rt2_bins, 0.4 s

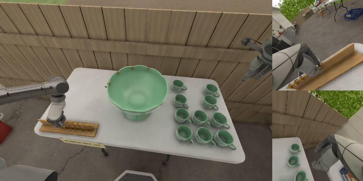R 583 -433 348, 2 1 -100, 63 -78 0, 34, tips 14 25 134, 25 76 136, 6 76 136, -11 77 131. L 385 458 78, 0 1 -100, 100 0 0, 2, tips 16 -37 135, 17 -63 136, 7 -47 80, -11 -43 71. Base. Head 7 50. Camera 131 9 728, 63 8 -77, 12 -99 0

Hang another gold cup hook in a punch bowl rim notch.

0 128 128 128 128 128 128 170 128 128 128 128 128 128 128 128 128 128 128 128 128 128 130 128 128 128 255 129 118 125 129 134 124 128 128 125 128 128 126 128 128 128 128 128
